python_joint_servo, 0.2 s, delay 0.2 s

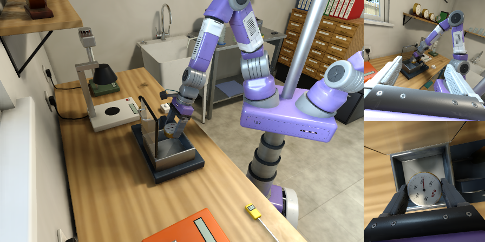R joints 0 15 -41 130 107 -9 78, 339 -448 166, 26 -29 -92, -74 -67 0, 70. L joints 24 15 13 102 56 95 66, 383 108 484, -16 -99 -7, -98 15 9, 94. Torso joints 346. Camera 990 -216 739, -76 -23 -61, -29 96 1
right.servo_j([0.005, 0.258, -0.710, 2.269, 1.872, -0.156, 1.356])
right.gripper.move(0.070)
left.servo_j([0.421, 0.265, 0.226, 1.782, 0.979, 1.665, 1.156])
left.gripper.move(0.094)
torso.move(0.346)

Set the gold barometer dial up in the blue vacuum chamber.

right.servo_j([-0.039, 0.321, -0.777, 2.259, 1.799, -0.099, 1.451])
right.gripper.move(0.064)
left.servo_j([0.421, 0.268, 0.226, 1.779, 0.978, 1.665, 1.157])
